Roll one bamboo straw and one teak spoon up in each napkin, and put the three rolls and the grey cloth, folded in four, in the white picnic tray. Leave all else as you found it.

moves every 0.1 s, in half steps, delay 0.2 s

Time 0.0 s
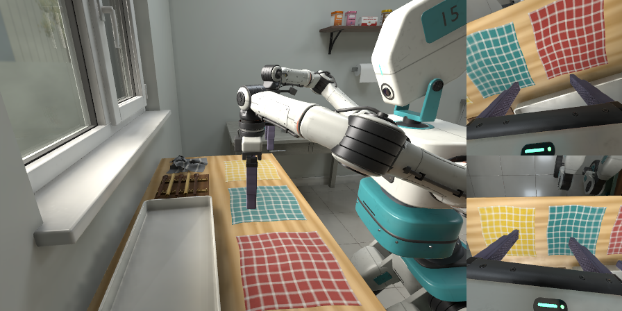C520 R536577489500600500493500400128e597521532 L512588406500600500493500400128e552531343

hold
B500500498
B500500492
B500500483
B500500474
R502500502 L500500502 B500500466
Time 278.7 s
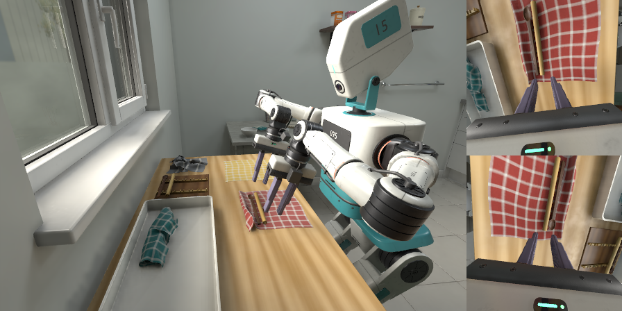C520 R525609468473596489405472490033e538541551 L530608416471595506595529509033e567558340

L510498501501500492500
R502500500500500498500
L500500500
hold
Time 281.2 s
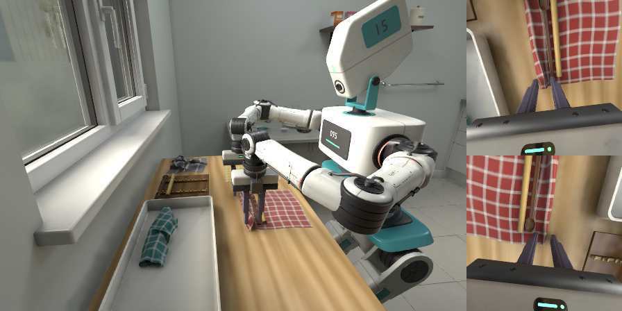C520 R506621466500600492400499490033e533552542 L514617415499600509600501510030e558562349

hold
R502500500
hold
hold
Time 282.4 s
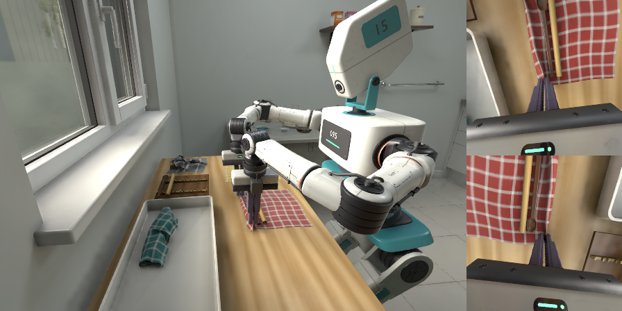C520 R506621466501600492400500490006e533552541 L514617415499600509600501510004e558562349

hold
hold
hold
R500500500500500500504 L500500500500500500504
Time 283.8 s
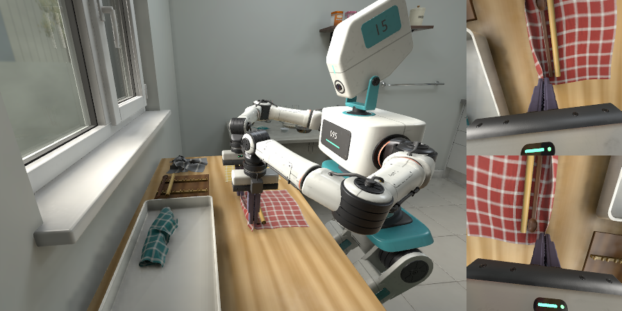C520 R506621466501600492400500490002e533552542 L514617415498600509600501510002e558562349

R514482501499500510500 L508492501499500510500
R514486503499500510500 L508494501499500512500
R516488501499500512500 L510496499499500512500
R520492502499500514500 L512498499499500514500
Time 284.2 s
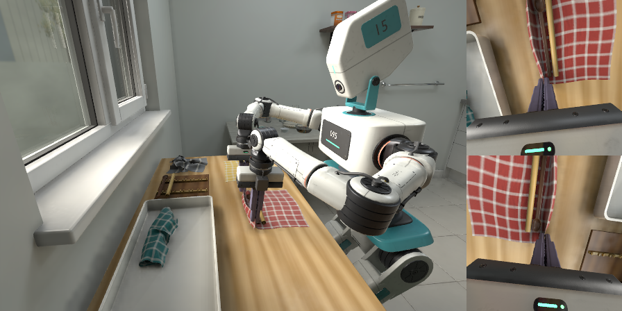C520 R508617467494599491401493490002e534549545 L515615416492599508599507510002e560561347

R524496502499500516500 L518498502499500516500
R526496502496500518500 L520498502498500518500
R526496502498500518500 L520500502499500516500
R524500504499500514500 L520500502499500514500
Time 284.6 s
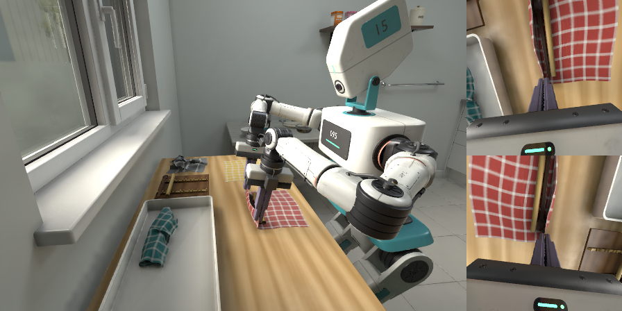C520 R513615467482598490402481491002e536546548 L518614416480598507598519509002e563561343

R522502502499500512500 L520502502499500514500
R520504502499500512500 L520504502499500512500
R520508502501500512500 L518508502499500510500
R520510502499500510500 L518510502499500510500e506498497
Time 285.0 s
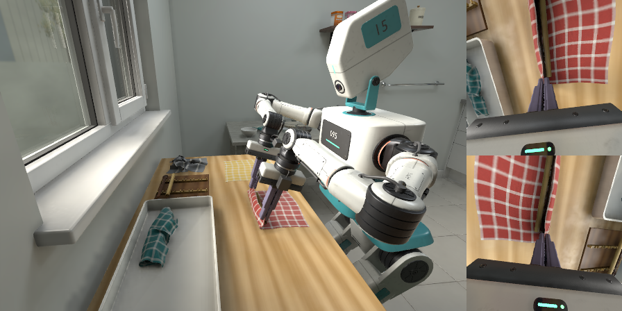C520 R518614468471595488405469491002e537545550 L523614416468595506595531509002e566561341

R518510502499500508500 L518512500499500510500
R518510504499500508500 L516510501499500508500
R514510501499500508500 L514510501499500506500
R510506501499500506500 L512508501
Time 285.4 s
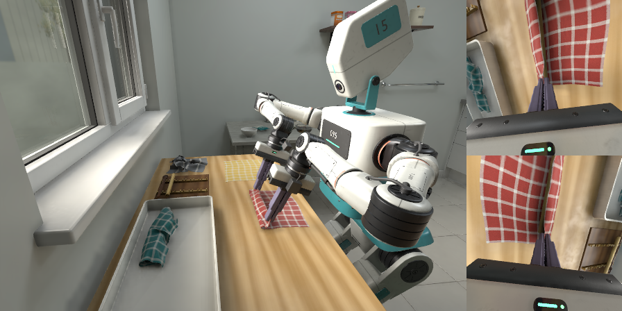C520 R522616468463592488408462491002e537544550 L526616416461592505592538509002e568561339

L506504501500500502500
R502502500
hold
hold
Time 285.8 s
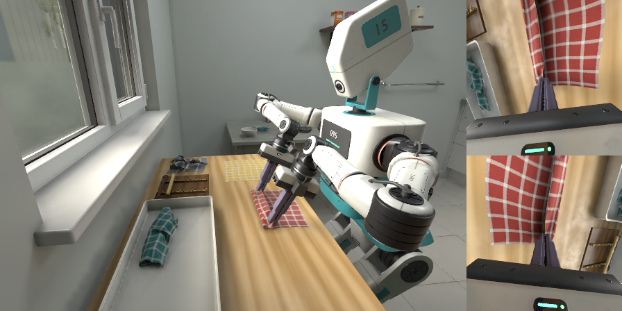C520 R525618468459590488410458491002e537545549 L529617417457590505590542509002e568562339

R500500500500500500518 L500500500500500500518
hold
hold
hold
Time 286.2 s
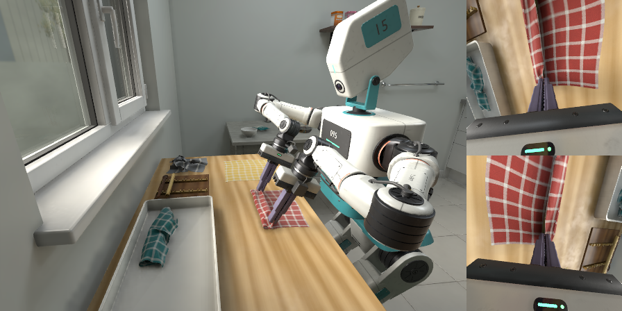C520 R525618468459590488410458491002e537545549 L529617417457590505590543509002e568562339

hold
R500498500
hold
hold
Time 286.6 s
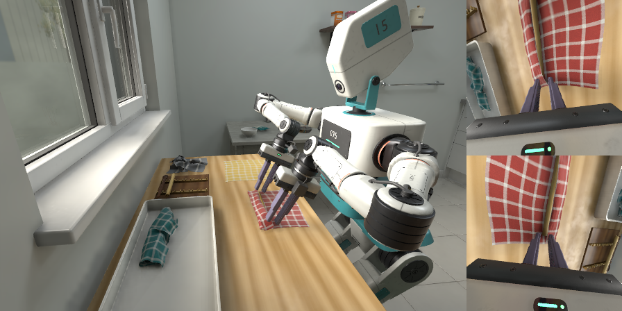C520 R525618468459590488410458491020e537545549 L529618417457590505590543509020e568562339

hold
R500496500500500496505 L500494500498500496504
R502490500501500492511 L502488500499500492510
R502484500501500490500 L504486500501500490500
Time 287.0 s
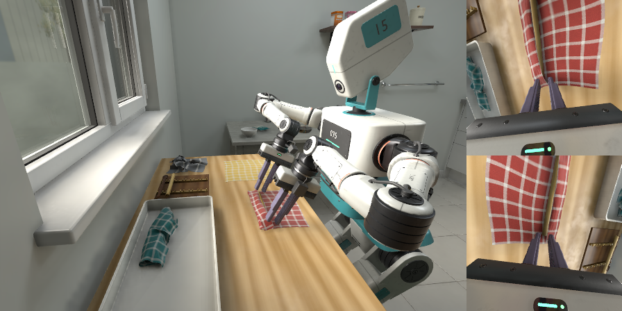C520 R525617468459590488410458491020e537545549 L529617417457590505590542509020e568562339

R504482500501500488503 L506484501501500488506
R504482500501500486500 L506480501501500486500
R504482502501500486500e506488503 L508480501501500484500
R506480501502500482500 L508482501502500482500
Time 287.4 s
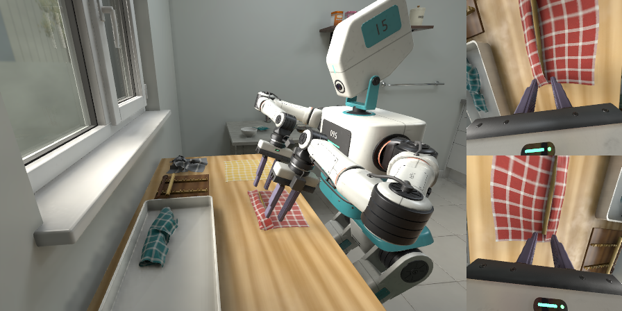C520 R525614468467594488406466491034e537544550 L530614417465594505593534509034e567560340

R508480501502500478500 L508480501502500480500
R508484501502500480500 L508482501502500480500
R508486501502500482500 L508486501502500482500
R506492501 L506492501501500490500
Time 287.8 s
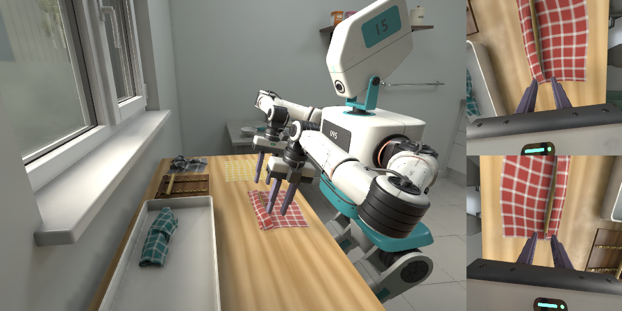C520 R527610469479597489403478491034e538542551 L532610417477597506597523509034e566558341

R502498500
hold
hold
R512502499500500498500 L512502501500500498500
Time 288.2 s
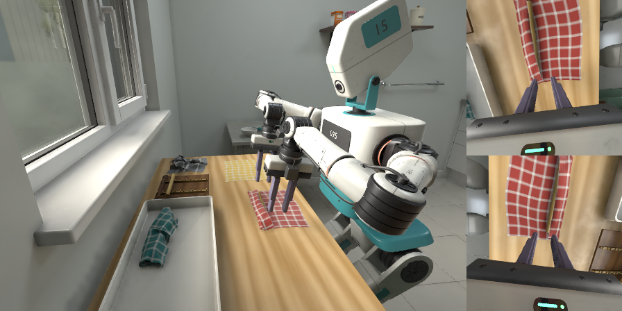C520 R528608469487599490401486490034e538542551 L533608417485599507599514509034e565557342

R526504500501500494500 L526504504501500494500
R534506501501500494500 L534506505501500494500
R540506502501500492497 L540508506501500494497
R544508500501500492497 L544508506501500492497
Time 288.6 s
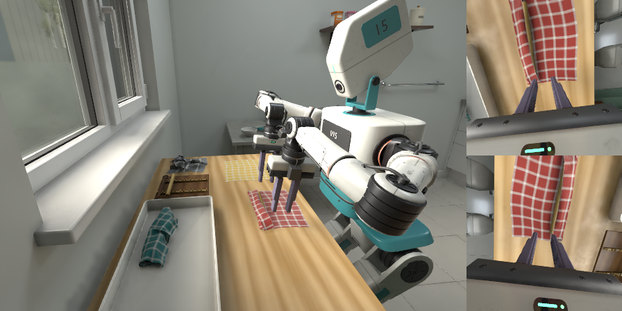C520 R532609469489599490401488491034e538542550 L537608418487599508599512509034e565557342

R542510500501500492500 L541508508501500490500e502496496
R538510502501500492500 L538510505501500492500
R534510503501500492500 L532512505501500494500
R528514503501500494500 L528514505501500494497
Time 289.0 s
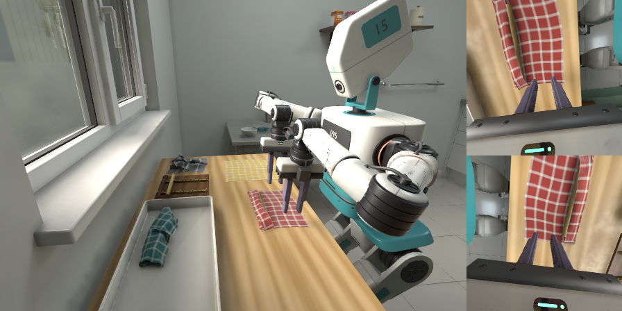C520 R540610469494599491401493491032e538543550 L545610419492599508599507509034e565557341

R524518502500500496500 L524518502501500494500
R522522502500500496500e498504496 L520522502
R520522502 L518522502500500496500
R516520501500500498500 L514520501
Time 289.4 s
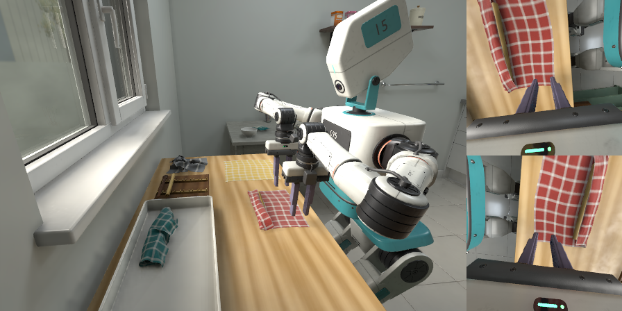C520 R547614470499600491400498491031e537544550 L552614420497600508600502510031e566558341

R512516501 L510516501
R506508501500500498500 L506508501
L502502500
hold
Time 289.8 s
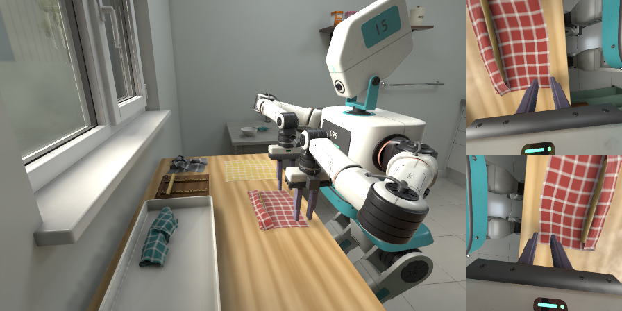C520 R550618470500600492400499490031e537545549 L554618420498600508600501510031e566561341

hold
R498504500 L498504500
R496510500 L496510500
R494512499 L496512500
R492512499 L496512500
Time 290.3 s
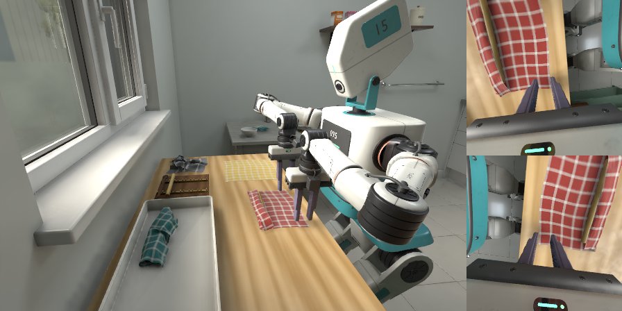C520 R550618470501600492400500491031e537546549 L554618420498600508600501510031e566561341

R494512499 L496512500
R496510500 L496508500
L498504500
R498502500
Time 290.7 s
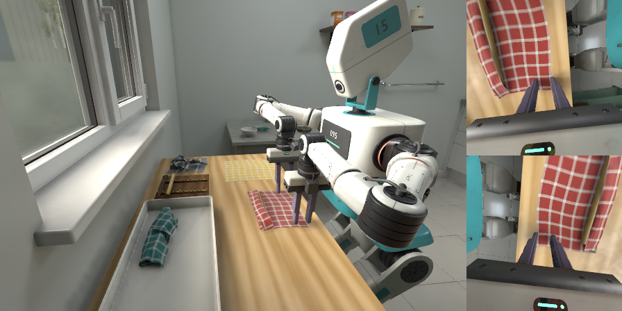C520 R549621470501600492400500491031e536547549 L553621420498600508600501510031e566562340

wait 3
L500502500
R500504500 L500504500
L500506500
hold
hold
R500504500500500500497 L500506500500500498497
hold
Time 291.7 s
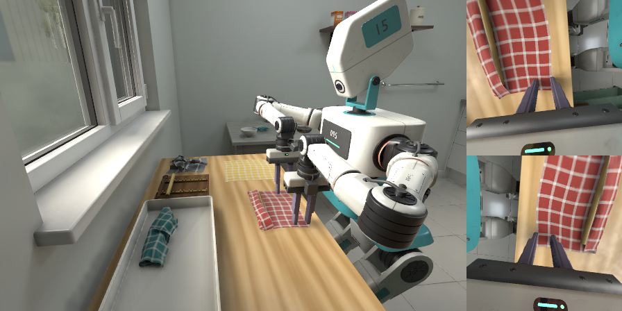C520 R548621470501600492400500491031e536548549 L553621420498600508600501510031e566563340

hold
hold
hold
L500504500
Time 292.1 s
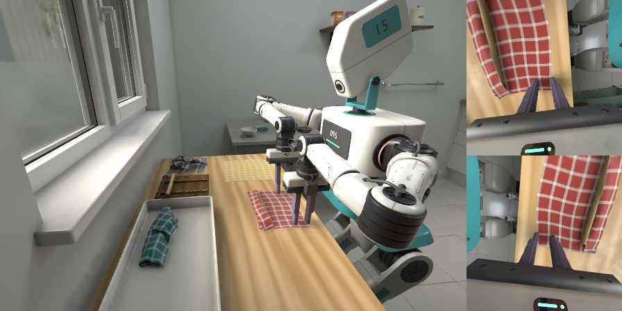C520 R548621470500600492400500491029e536548549 L553622420499600508600500510029e566563341

R500506500500500500496 L500504500500500500496
L500506500
R498504500500500500496 L498506500502500500496
hold
R496504500500500500496 L498506500500500500496
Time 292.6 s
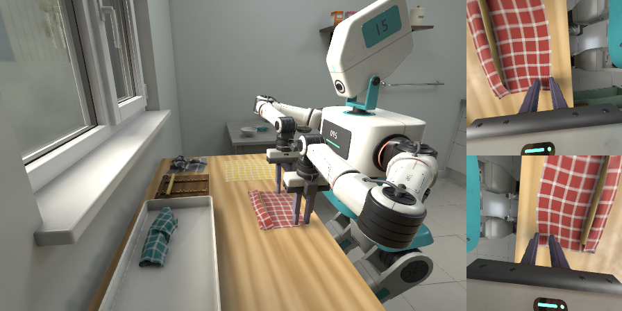C520 R548621470500600492400500491025e536548549 L553622420499600508600500510025e566563341

R496504500 L496506500
R496504500500500500496 L496506500500500500497
R496506500
R496506500500500500496 L498506500500500500496
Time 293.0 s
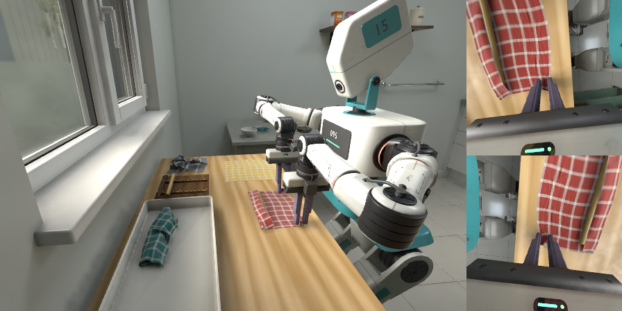C520 R548621470500600492400500491018e536548549 L553621420499600509600501510017e566563340

L496506500
R496504500500500498497 L496506500500500500497
R496506500
R498506500500500500497 L498508500500500498497
